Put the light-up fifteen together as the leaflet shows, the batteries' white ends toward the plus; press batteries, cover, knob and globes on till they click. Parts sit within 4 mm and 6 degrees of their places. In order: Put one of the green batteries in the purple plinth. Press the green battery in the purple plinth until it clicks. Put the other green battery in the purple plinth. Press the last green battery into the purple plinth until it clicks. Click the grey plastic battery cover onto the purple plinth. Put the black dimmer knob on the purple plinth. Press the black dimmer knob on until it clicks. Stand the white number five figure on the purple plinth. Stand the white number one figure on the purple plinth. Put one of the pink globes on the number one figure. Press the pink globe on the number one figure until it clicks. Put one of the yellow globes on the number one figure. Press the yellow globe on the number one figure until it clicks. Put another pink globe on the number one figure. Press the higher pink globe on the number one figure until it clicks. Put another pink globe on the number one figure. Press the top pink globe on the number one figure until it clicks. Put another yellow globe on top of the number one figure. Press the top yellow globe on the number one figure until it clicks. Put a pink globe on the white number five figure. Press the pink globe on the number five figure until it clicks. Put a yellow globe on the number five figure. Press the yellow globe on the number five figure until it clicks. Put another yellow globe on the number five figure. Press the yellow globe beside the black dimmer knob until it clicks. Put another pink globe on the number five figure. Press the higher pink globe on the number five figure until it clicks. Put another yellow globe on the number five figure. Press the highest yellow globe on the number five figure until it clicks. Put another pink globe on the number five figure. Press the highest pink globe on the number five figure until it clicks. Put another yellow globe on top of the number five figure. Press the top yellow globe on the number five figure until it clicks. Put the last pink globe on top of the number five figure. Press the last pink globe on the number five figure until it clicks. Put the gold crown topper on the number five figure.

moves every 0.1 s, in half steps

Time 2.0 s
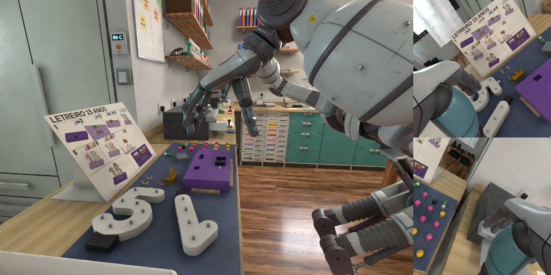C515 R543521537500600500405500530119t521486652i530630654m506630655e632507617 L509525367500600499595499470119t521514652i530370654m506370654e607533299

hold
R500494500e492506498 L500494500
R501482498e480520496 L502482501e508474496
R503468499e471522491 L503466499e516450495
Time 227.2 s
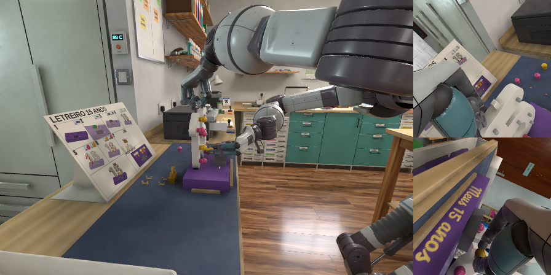C515 R505561437403519516483500401006t521539653i524574655m509555579e609533557 L490525442499600499584500446000t530445600i526440654m508445593e553487320

R484502498500514502500e477508481
R482500501
R486500502
hold
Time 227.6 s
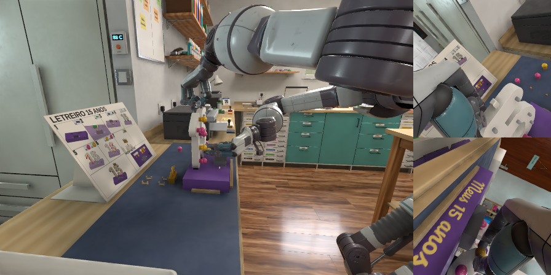C515 R503562437404518521479500402005t522539653i524574655m509555579e606534554 L490525442499600499584500446000t530445600i526439654m508445593e553487320

hold
Rt502511497i502490497
R500500500
R510500501
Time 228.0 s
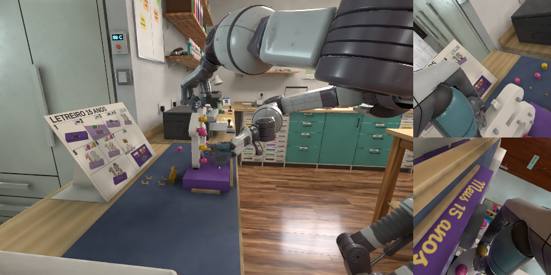C515 R502562437404518521479500402003t522541652i524573655m509555579e606534554 L490526442499600499584500446000t530445600i526440654m508445593e553487320

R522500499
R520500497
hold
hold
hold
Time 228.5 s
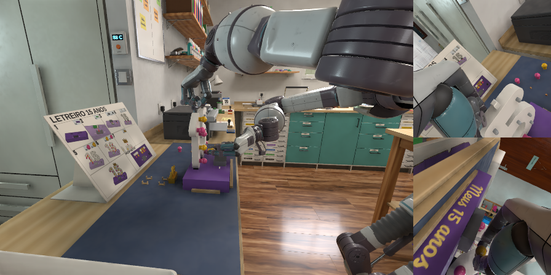C515 R505562437404518521479500402003t522541652i525573655m509555579e607535555 L490525442499600499584500446000t530445600i526440654m508445593e553487320

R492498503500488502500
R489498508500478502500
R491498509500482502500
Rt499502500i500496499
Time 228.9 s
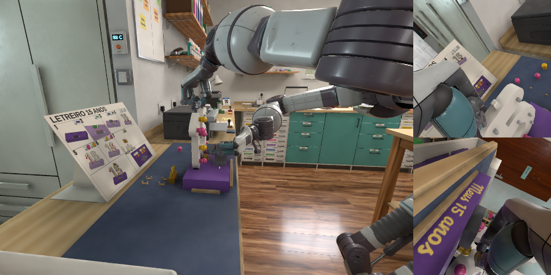C515 R504561438402517511489501401000t524548650i526566652m509555579e611533558 L490525442499600499584500446000t530445600i526440654m508445593e553487320

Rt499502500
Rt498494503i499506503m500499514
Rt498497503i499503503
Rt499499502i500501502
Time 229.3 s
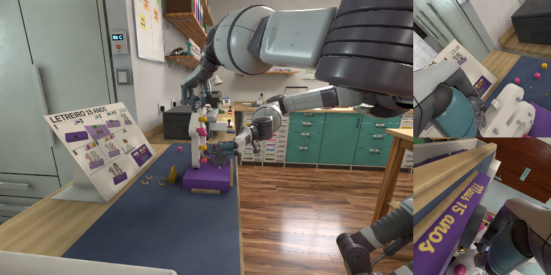C515 R503561437402517510490501401000t522544653i525570655m509554589e611533558 L490526442499600499584500446000t530445600i526440654m508445593e553487320

Rt499504500i500495500
Rt500501500i500499500m500500501
R508496499t500496500i499506500
R518492497t500492500i499511499
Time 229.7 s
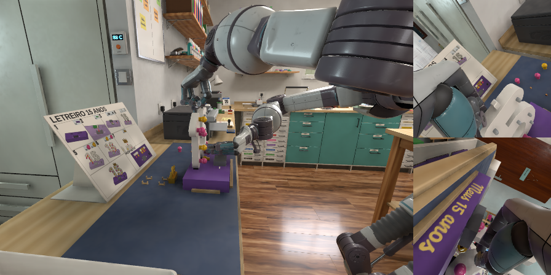C515 R504561437402517510490500401000t521547653i525567655m509554593e611533558 L490526442499600499584500446000t530445600i526440654m508445593e553487320

R528486498503502492500t500490500i498513500
R535482501503506479500t500489500i498513500e487436506
R521484509505512465500t500488500i498512500
R501494518507516452500t500488500i499511500
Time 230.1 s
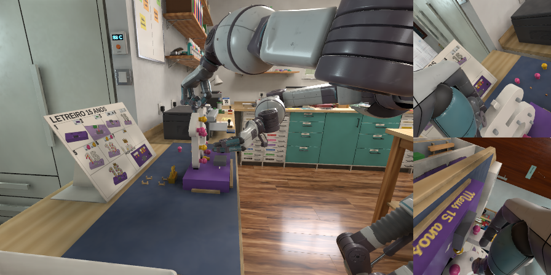C515 R510558438406529515486504401015t521533653i523583655m509554593e609522559 L491525442499600499584500446000t530445600i526440654m508445593e553487320

R489498522511518446500t500489500i499510500
R485498522510518444500t500493500
R485498520510518442500
R485498520508518444500
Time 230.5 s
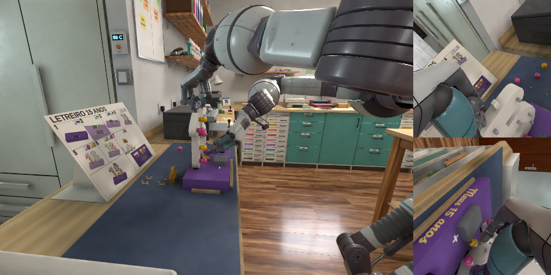C515 R508559443426561529478518404030t521523653i522593655m509554593e600500553 L490526442499600499584500446000t530445600i526440654m508445593e553487320

R487496520507516451500e466424460
R488498518505512461500e473448469
R493498509503508479500
hold
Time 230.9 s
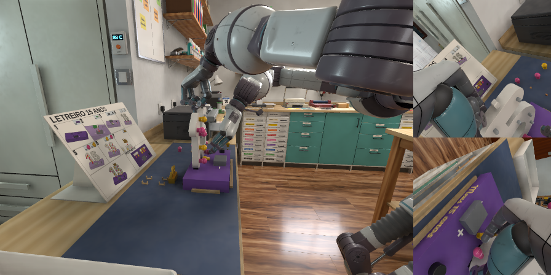C515 R507560447447576536476528407031t521523653i522593655m509554593e595489548 L490526442499600499584500446000t530445600i526440654m508445593e553487320

hold
R494504503495498497500
R487510506491494493500
R481516511487494494500
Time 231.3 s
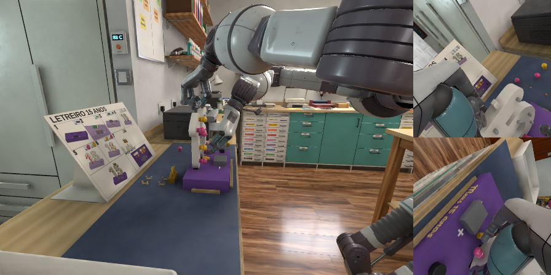C515 R506561447448579533478526406031t521523653i522593655m509554593e596490548 L491525442499600499584500446000t530445600i526440654m508445593e553487320

R480518513487494494500
R484518512491494495500
R489516510
R492512503
